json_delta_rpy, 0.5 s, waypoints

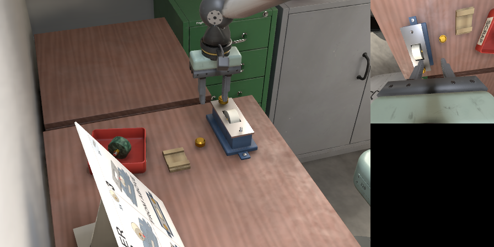R 475 -224 108, 0 0 -100, 100 -7 0, 44. Camera 807 679 774, -22 -76 -61, -96 28 0

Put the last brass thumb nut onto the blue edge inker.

{"arm": {"position": {"x": 27.5, "y": 25.3, "z": -4.5}, "rotation": {"roll": 0.0, "pitch": 0.1, "yaw": 57.6}}}
